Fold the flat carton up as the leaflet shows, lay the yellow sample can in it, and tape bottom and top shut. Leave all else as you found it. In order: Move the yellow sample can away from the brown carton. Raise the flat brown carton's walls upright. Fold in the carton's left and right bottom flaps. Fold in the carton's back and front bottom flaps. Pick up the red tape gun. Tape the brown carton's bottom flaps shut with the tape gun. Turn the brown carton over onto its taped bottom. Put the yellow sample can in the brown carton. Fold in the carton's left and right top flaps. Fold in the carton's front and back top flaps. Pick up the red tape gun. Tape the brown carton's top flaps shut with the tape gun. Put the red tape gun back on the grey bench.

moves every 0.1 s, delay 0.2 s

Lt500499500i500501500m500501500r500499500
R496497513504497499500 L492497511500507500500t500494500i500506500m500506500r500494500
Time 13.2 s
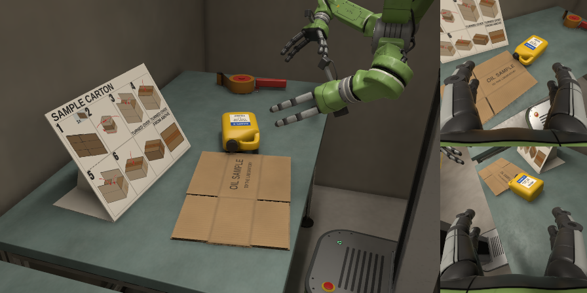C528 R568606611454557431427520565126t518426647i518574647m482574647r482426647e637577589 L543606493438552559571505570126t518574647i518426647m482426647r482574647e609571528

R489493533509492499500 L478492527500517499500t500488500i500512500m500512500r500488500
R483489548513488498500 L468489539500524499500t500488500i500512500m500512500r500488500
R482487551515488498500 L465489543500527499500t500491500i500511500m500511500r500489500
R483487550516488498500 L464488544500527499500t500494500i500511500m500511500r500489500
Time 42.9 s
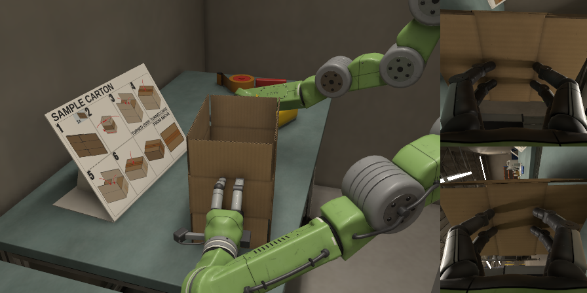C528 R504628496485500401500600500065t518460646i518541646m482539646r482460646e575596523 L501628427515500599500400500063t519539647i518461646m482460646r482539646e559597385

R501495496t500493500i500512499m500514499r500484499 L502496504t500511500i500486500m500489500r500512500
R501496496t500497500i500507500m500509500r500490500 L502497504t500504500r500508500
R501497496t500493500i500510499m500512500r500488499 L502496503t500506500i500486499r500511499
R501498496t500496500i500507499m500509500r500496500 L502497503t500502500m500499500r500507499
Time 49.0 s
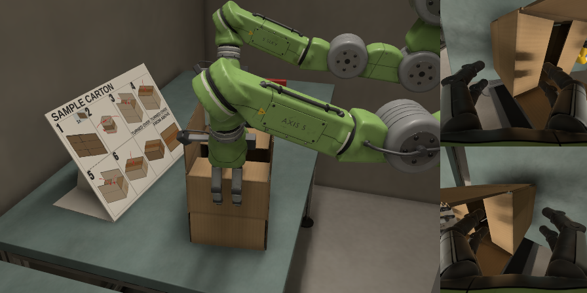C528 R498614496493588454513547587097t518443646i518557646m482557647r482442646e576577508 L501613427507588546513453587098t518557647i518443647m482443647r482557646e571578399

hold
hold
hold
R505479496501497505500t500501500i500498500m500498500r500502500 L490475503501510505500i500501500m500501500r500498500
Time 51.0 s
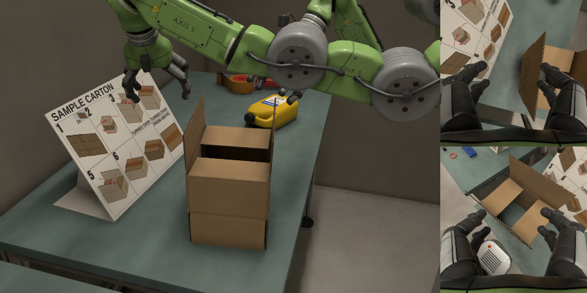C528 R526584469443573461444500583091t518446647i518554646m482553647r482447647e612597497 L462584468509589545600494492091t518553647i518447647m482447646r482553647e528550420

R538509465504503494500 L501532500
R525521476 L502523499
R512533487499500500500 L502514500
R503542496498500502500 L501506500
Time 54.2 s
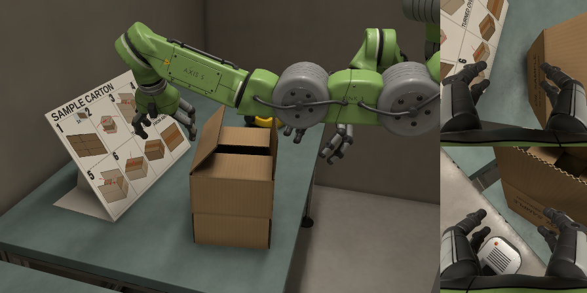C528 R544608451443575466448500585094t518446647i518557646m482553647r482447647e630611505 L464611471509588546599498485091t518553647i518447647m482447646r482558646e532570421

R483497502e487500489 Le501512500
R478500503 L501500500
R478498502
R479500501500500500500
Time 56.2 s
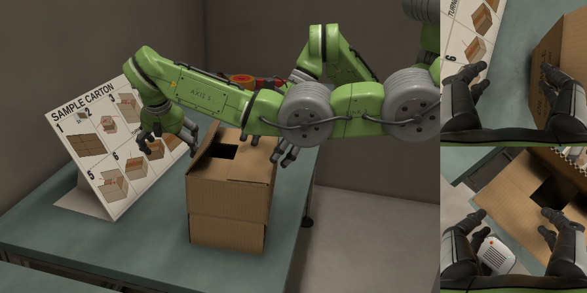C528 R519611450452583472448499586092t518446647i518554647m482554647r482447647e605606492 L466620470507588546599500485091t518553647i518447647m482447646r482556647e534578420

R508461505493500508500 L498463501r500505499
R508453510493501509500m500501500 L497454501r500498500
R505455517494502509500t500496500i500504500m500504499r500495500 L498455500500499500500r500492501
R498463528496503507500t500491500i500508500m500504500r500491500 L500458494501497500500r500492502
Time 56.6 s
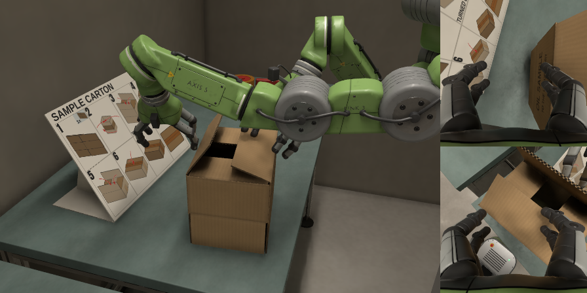C528 R520603451447579468448499585092t518446647i518554647m482559647r482447647e607605492 L465612471507588546599500485091t518553647i518447647m482447646r482562645e533574421

R492473539498505504500m500503500 L502464487502494501500t500498499i500504500m500504500r500494501e501493492
R488481548499507502500m500501500 L507470475503487502500t500493500i500509500m500509500r500491501e510511485
R486487552499507502500m500499500e486498508 L512476465505481502500t500490500i500512500m500512500r500487500
R486493552500507502500e485502509 L518484456507477502500t500491500i500512500m500512500r500487500
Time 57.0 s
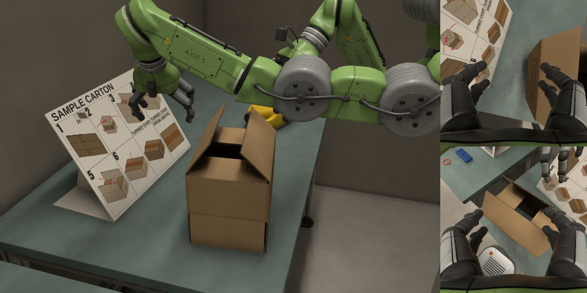C528 R519587462438571466452500588106t518439647i518561647m482563647r482440647e607601495 L464595468504588548599501490090t518553647i518447646m482447646r482555646e532566420

R485498551500508501500e488501510 L520490451507474503500t500494500i500512500m500512500r500488500
R486502549500508501500e491501511 L521493449507473503500t500496500i500512500m500512500r500488500e520517484
R487508549500507501500 L521500448508473503500t500496500i500510500m500510500r500488500
R487513547501507501500 L521506449508473504500t500492500i500505500m500505500r500495500
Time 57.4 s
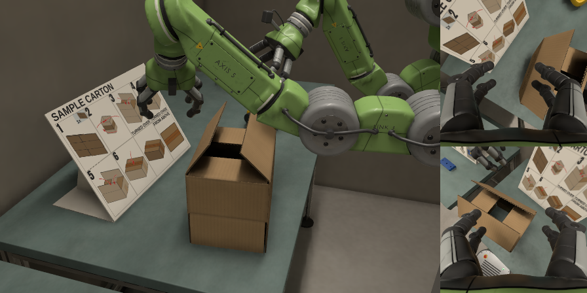C528 R513583484433569472461500592109t518437647i518562647m482562647r482438647e603600499 L469587451483583553597506523066t518542647i518460647m482461646r482542646e543578409

R487518545501507501500 L521512450508473503500t500489500i500504500m500503500r500495500
R488520543500507501500 L520516450507473503500t500496499i500507499m500507499r500494499
R488523543500507501500 L520521449507472503500t500486497i500524494m500523494r500476494
R488524543500506502500 L520525450507472503500t500499500i500501500m500501500r500499500
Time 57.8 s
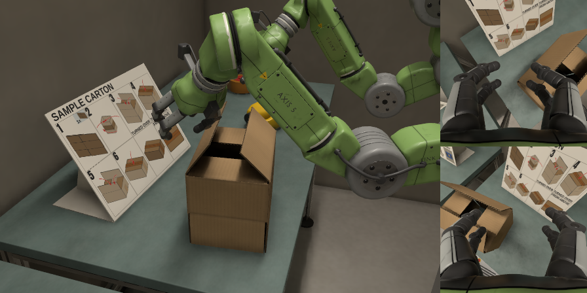C528 R507589505430568478470500595109t518437647i518562647m482562647r482438647e601602503 L477588430458575551580505559049t518534647i518469647m482469647r482532646e560593399

R489522539501506502500 L518525455507475503500t500487498i500512497m500512497r500487497
R494513523501504501500 L512516473504485502500t500503502i500488503m500488503r500511503
R498505507 L505506490501494501500t500503501
R500500500 Li500489502
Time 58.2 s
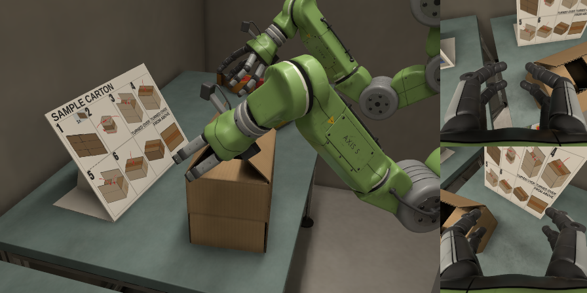C528 R502598523428567483478500598109t518437647i518562647m482562647r482438647e600606507 L484597409437568538552500586031t518526646i518480645m482480645r482521645e580606395

hold
hold
L501499500
B495501500
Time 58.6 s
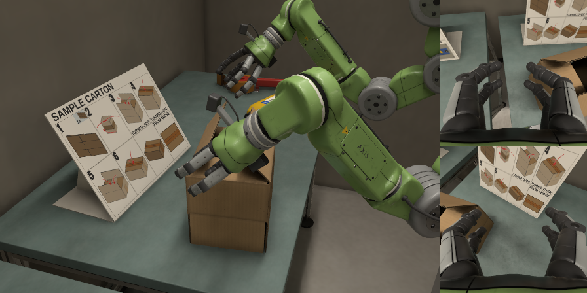C528 R501599525427567485479500598109t518437647i518562647m482562647r482438647e600606507 L485599406435567535547500588041t518529647i518472647m482472647r482528647e583608395

B484503500
B468506499
B455509499
B447510499
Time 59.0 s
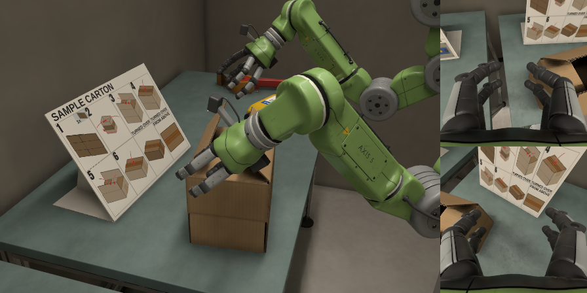C528 R503600524428567485479500598109t518437647i518562647m482562647r482438647e603606506 L486600406435567535547500588042t518529647i518471647m482471647r482529647e585608395

B445510499
B448510499
B457508500
B471506500
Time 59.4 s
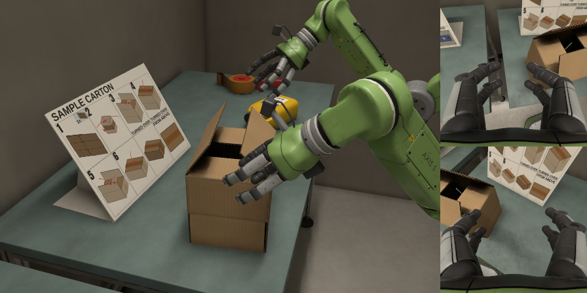C528 R525598517427567485480499598109t518437647i518562647m482562647r482438647e623606500 L508598399434567535547500588042t518529647i518471647m482471647r482529647e606608388

B487502500
B497498500
B499492500
B497487500
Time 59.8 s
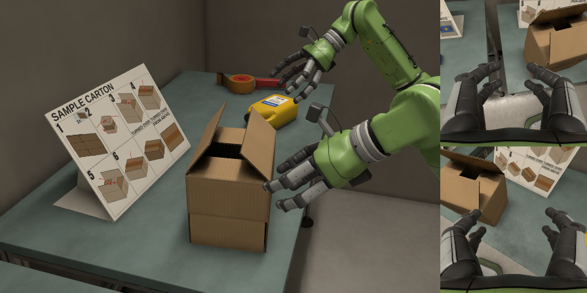C528 R538598512427567485480499598109t518437647i518562647m482562647r482438647e636606495 L521598394434567535547500588042t518529647i518471647m482471647r482529647e618608383

B495481501
B493475501
B492470501
B491465501
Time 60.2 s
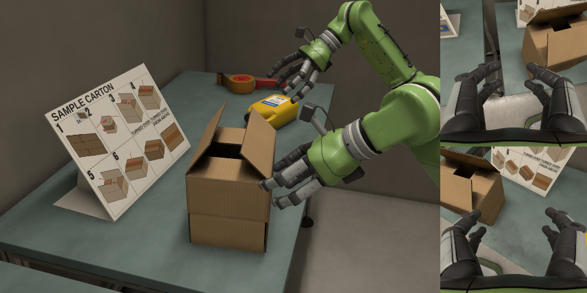C528 R538600517428567485479499598109t518437647i518562647m482562647r482438647e637606500 L521600399435567535547500588042t518529647i518471647m482471647r482529647e620608388

B490459502
B488454502
B487450502
B486447502
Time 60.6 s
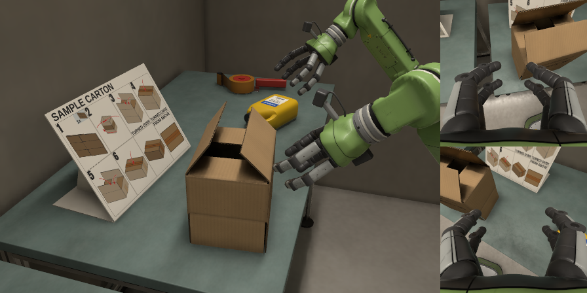C528 R544599531427567485479499598109t518437647i518562647m482562647r482438647e643606514 L528599412435567535547500588042t518529647i518471647m482471647r482529647e626608402

B485442502
B484439502
B483436502
B483433502
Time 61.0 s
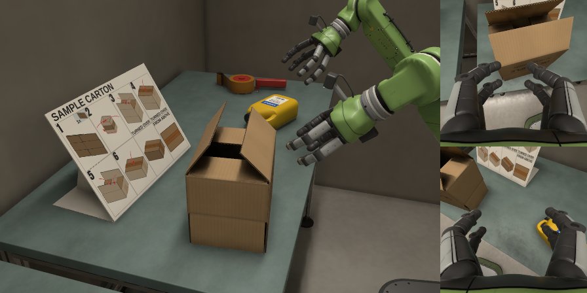C528 R553599551427567484479499598109t518437647i518562647m482562647r482438647e652606535 L537599433434567535546500589042t518529647i518471647m482471647r482529647e635608423

B482431503
B482429503
B481428503
B481427502
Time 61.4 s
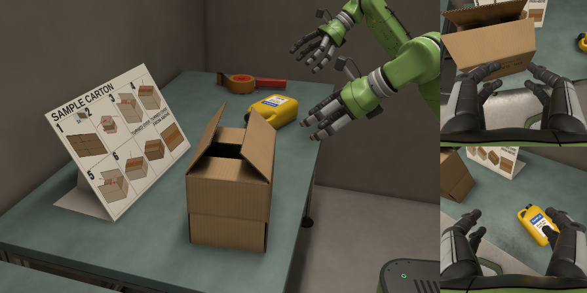C528 R563599577428567484478499598109t518437647i518562647m482562647r482438647e662606562 L548599459434567534546500589042t518529647i518471647m482471647r482529647e646608450

B481427503
B481428503
B481428503
B482430502
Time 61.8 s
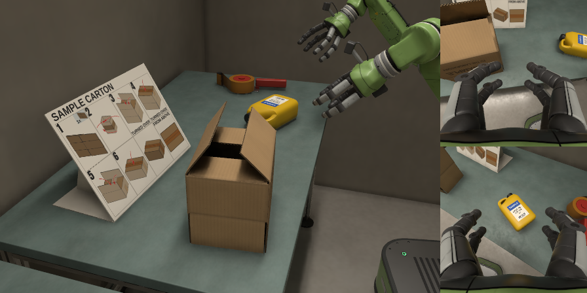C528 R574599606428567483477500597109t518437647i518562647m482562647r482438647e673606591 L560599488434567533545500589042t518529647i518471647m482471647r482529647e658608479

B483431502
B483433502
B483435503
B484438503
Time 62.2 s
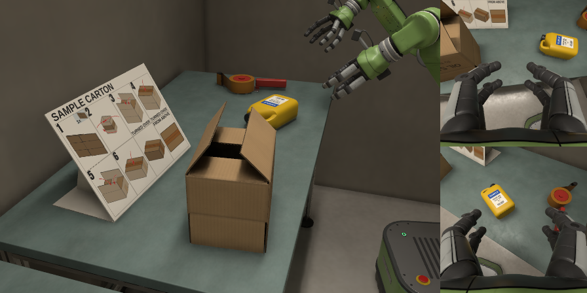C528 R585599634428567483476500597109t518437647i518562647m482562647r482438647e684606620 L572599516433567533544500590042t518529647i518471647m482471647r482529647e670608507

B485442502
B486446502
B487451502
B488455502
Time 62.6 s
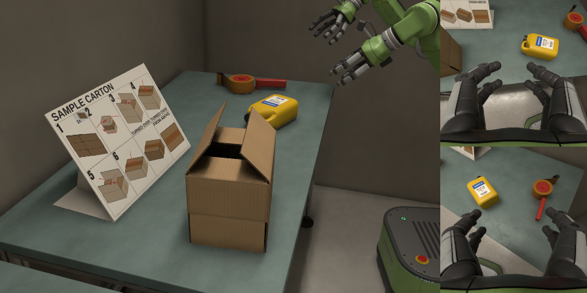C528 R594599659428567482476500597109t518437647i518562647m482562647r482438647e693606645 L582599540433567532544500590042t518529647i518471647m482471647r482529647e680608533

B489459501
B491464501
B492469501
B493475501
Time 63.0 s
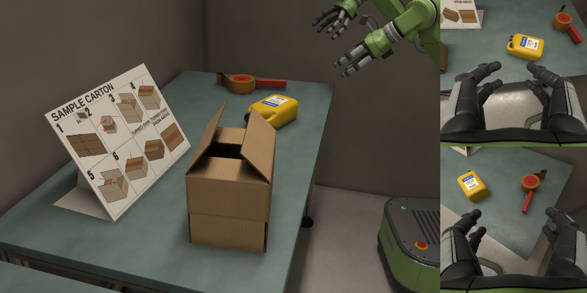C528 R601599677428567482475500597109t518437647i518562647m482562647r482438647e700606664 L589599558433567532543500590042t518529647i518471647m482471647r482529647e687608551

B495481501
B497486501
B498492500
B501497500
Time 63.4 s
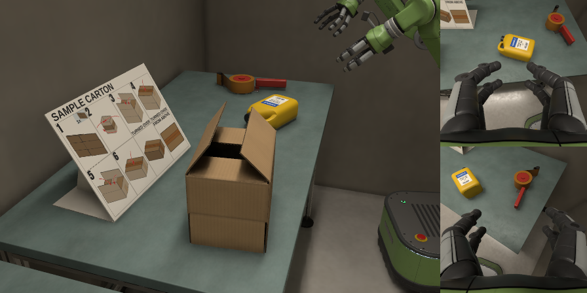C528 R605599688428567481475500597109t518437647i518562647m482562647r482438647e704606675 L593599569433567532543500590042t518529647i518471647m482471647r482529647e691608562

B510497500
B523494500
B536491500
B545488500
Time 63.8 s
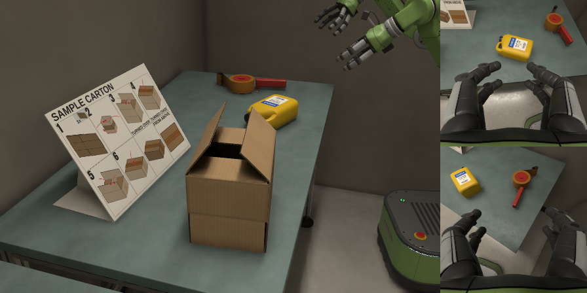C528 R604599690428567482475499597109t518437647i518562647m482562647r482438647e703606677 L593599571433567532543500590042t518529647i518471647m482471647r482529647e691608564

B550486500
B550486499
B546488499
B538490500
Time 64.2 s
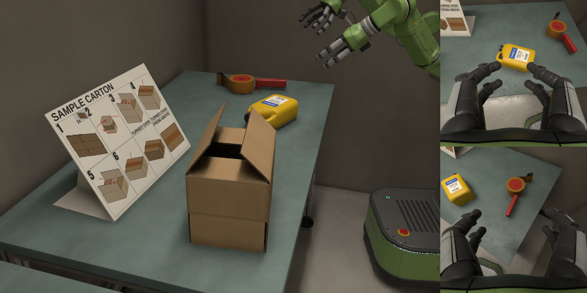C528 R586599696428567482475500597109t518437647i518562647m482562647r482438647e686606683 L575599577433567532543500590042t518529647i518471647m482471647r482529647e674608571

B526493500
B512497500
hold
hold
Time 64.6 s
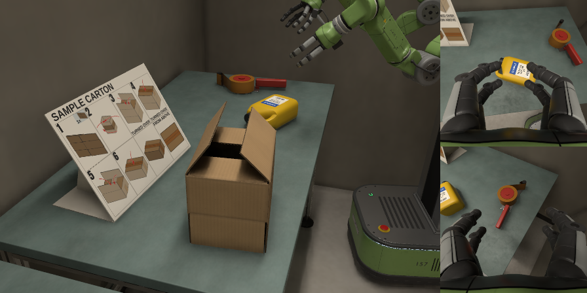C528 R570600702428567481475500597109t518437647i518562647m482562647r482438647e671606689 L559599584433567532543500590042t518529647i518471647m482471647r482529647e658608577

hold
hold
hold
hold
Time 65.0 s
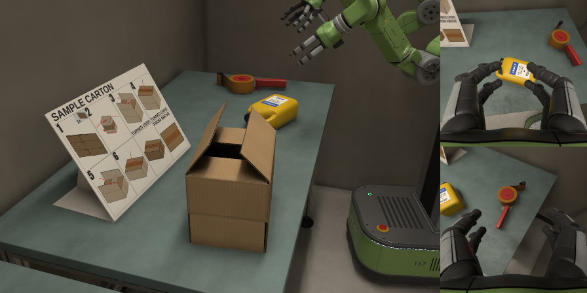C528 R571598702428567482475499597109t518437647i518562647m482562647r482438647e670606689 L560598583433567532543500590042t518529647i518471647m482471647r482529647e658608577

hold
hold
hold
hold
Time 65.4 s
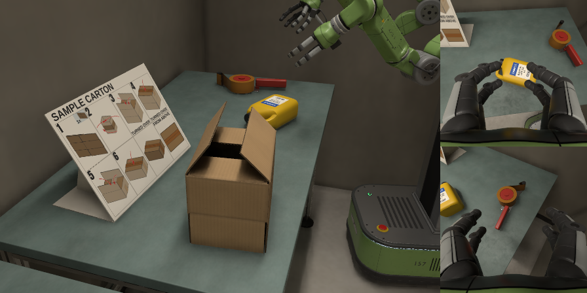C528 R570599702428567482475500597109t518437647i518562647m482562647r482438647e670606690 L558599584433567532543500590042t518529647i518471647m482471647r482529647e657608577

R504496508500502500500 L496509524499498498500
R508492515500505500500 L492519548499496496500
R510490519500506500500 L491522559498495495500
R511490519500506500500 L492522560498495495500
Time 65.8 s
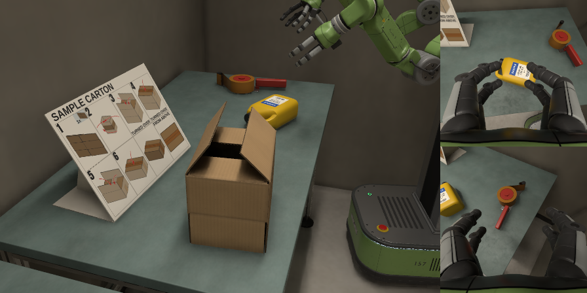C528 R571599703428567482476499597109t518437647i518562647m482562647r482438647e670606690 L558600587433568531542500591042t518529647i518471647m482471647r482529647e657608578

R511490518500506500500 L492522559499495495500
R510490517500506500500 L492523559499495495500
R510490517500505500500 L491522559499495496500
R510490518500505500500 L491522558499495496500e484498525
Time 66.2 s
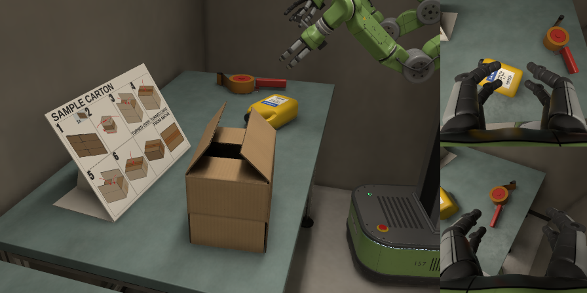C528 R575595712427567489485500599109t518437647i518562647m482562647r482438647e671604691 L554610611437574525535499594042t518529647i518471647m482471647r482529647e656609586

R510490518500506500500 L492522559499495495500e482496527
R509491516500506500500 L492522559499495495500e481492530
R506493510 L492522559499495495500e481488532
L492522558499495495500e480485534
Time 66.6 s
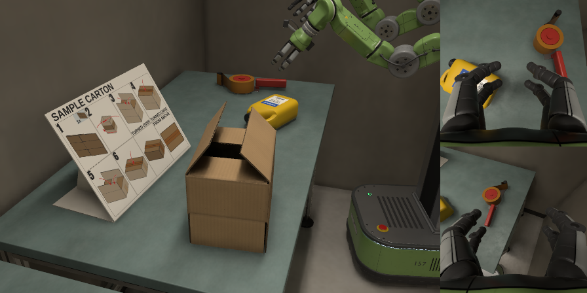C528 R579591719426567494493500600109t518437647i518562647m482562647r482438647e671603693 L550620636441579518528499596042t518529647i518471647m482471647r482529647e649607596

L491522558499495496500e478483536
L491522559499495496500
L491522559499495496500
L492519554499495496500
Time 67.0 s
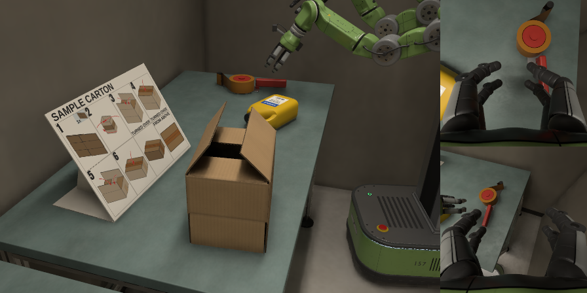C528 R580589722426567497495500600109t518437647i518562647m482562647r482438647e671602693 L546630661446583512520499598042t518529647i518471647m482471647r482529647e640601611

L497511534
L500503512
hold
L501498497501500500500
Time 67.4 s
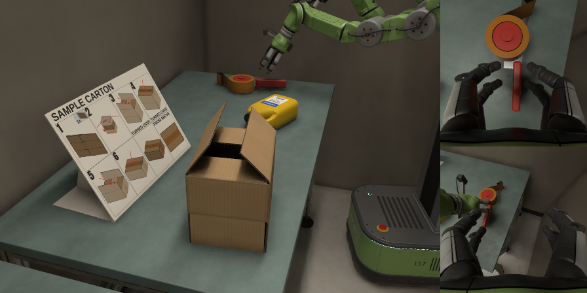C528 R580589723426567497496500600109t518437647i518562647m482562647r482438647e671602693 L543638682450587506514501599042t518529647i518471647m482471647r482529647e632590626

hold
R501500500
hold
hold
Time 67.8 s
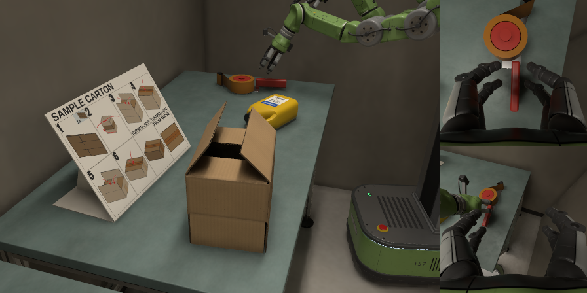C528 R580589722426567497495500600109t518437647i518562647m482562647r482438647e671602693 L543638682450587507514500599042t518529647i518471647m482471647r482529647e632590626

hold
L500498498
hold
hold
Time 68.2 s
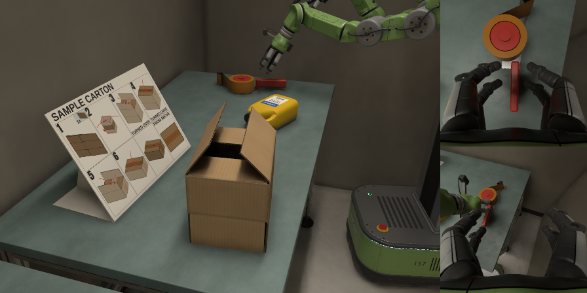C528 R580589722426567497495500600109t518437647i518562647m482562647r482438647e671602693 L543638682450587507514500599042t518529647i518471647m482471647r482529647e632590626

hold
L502509500
L502518501
L502523502
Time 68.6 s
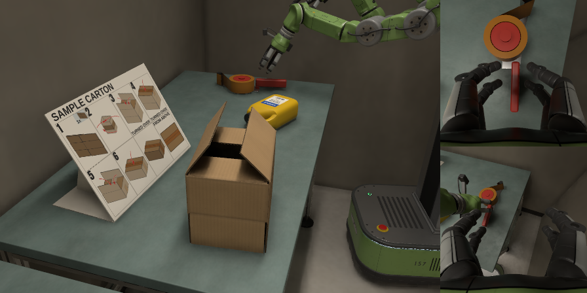C528 R580589722426567497495500600109t518437647i518562647m482562647r482438647e671602693 L543638682450587507514500599042t518529647i518471647m482471647r482529647e631589626

L501521502
L502520501
L502518501
L502517500
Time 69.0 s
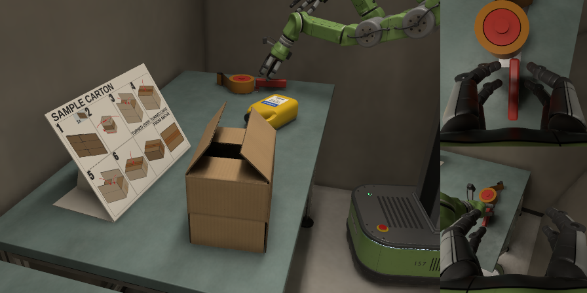C528 R580589722426567497495500600109t518437647i518562647m482562647r482438647e671602693 L543648683451587507514500599042t518529647i518471647m482471647r482529647e631591627

L502516499
L501510499
hold
hold
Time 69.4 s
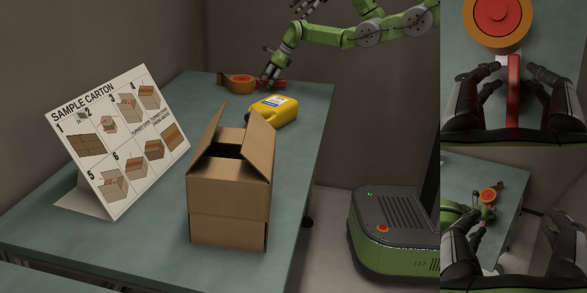C528 R580589722426567497495500600109t518437647i518562647m482562647r482438647e671602693 L544656683451587506514500599042t518529647i518471647m482471647r482529647e631591627

L501499498500499500500t500497500i500503500m500503500r500497500
Lt500492500i500508500m500509500r500492500
Lt500488500i500512500m500512500r500488500
Lt500488500i500512500m500512500r500488500
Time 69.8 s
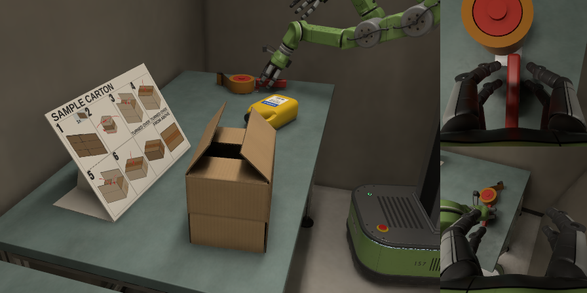C528 R580589722426567497495500600109t518437647i518562647m482562647r482438647e671602693 L543656683450587506513500599040t518528647i518472647m482472647r482528647e631591627

Lt500497500i500502500m500502500r500498500
Lt500492496i500512495m500513495r500487495
Lt500480490i500528486m500529485r500472486
Lt500470484i500541475m500542474r500459475
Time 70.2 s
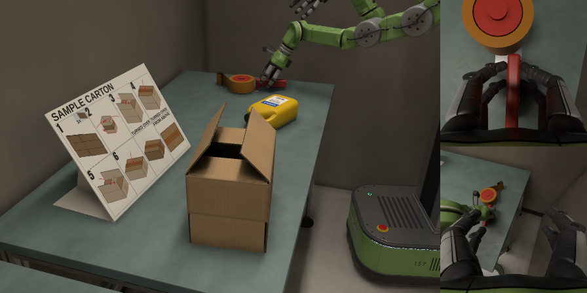C528 R580589722426567497495500600109t518437647i518562647m482562647r482438647e671602693 L543656683450587506513500599021t518518647i518481647m482481647r482518647e631591627

Lt500471484i500540475m500542473r500460474
hold
Lm500541474r500461475
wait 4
L502498499
hold
hold
hold
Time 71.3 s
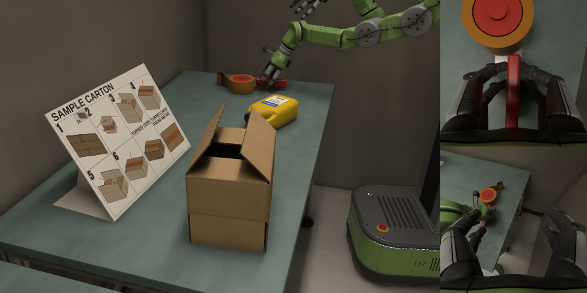C528 R580589722426567497495500600109t518437647i518562647m482562647r482438647e671602693 L543656683451587506513500599015t518515645i518484645m482484646r482515645e631591627

R492509481500494500500 L501479496
R482518463500489500500 L502460492501501501500
R478523455500486500500 L502452486501502502500
R480520458500487500500 L504456478500502503500
R488512473500491501500 L505459470500502503500
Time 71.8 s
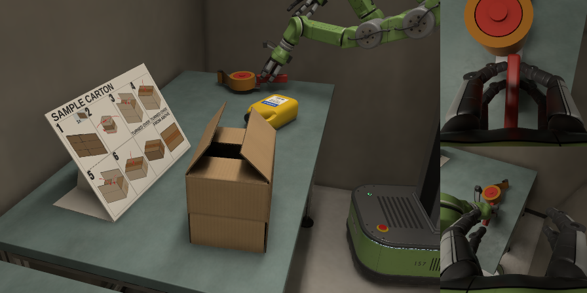C528 R576593715427567491488500599109t518437647i518562647m482562647r482438647e671604692 L544648682451587507513500599015t518515645i518484645m482484645r482515645e632592625

R496504489 L507462464501503504500
L508467456501503505500
R502499499500500500500 L509471450501504505500
L509474444501504506500
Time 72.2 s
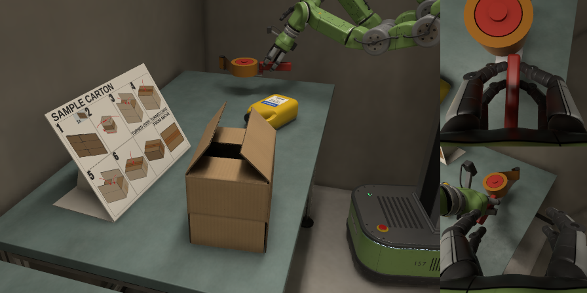C528 R570599703428567481475500597109t518437647i518562647m482562647r482438647e670606690 L546632671448585510517499598015t518515645i518484645m482484645r482515645e637596617

L509476440501505506500
L509477439501505506500
L510476439501505507500
L510476440501505507500
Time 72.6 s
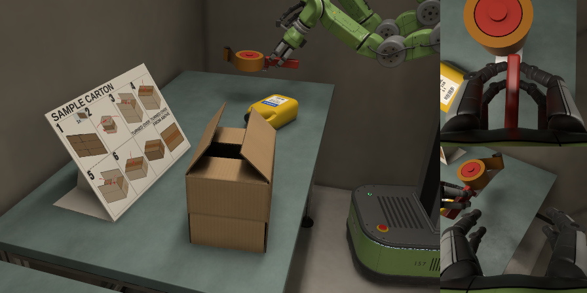C528 R570599703428567481475500597109t518437647i518562647m482562647r482438647e670606690 L549622649444581516524498597015t518515645i518484645m482484645r482515645e645603603

L510476440501505506500
L510477440501505506500
R501499500 L510477439501505507500
L510477439501505507500
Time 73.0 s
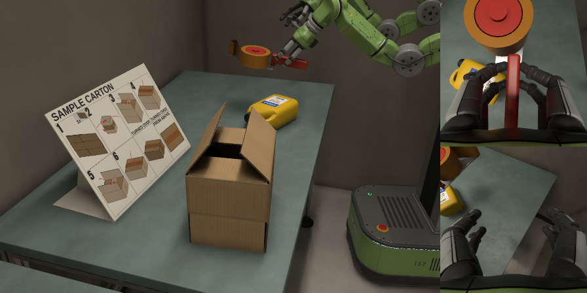C528 R570599703428567481475500597109t518437647i518562647m482562647r482438647e670606690 L553613624439576522532498595015t518515645i518484645m482484645r482515645e653606591

L510476439501505506500
L511476440501505506500
L510478444501505507500
L507485464501503505500
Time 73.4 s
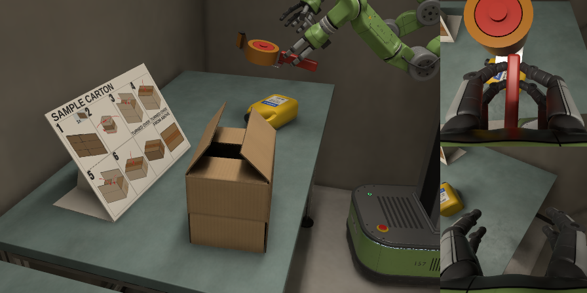C528 R570599703428567481475500597109t518437647i518562647m482562647r482438647e670606690 L556605599436571528539499592015t518515645i518484645m482484645r482515645e658606582

hold
L501497499
hold
Li500540474r500462477
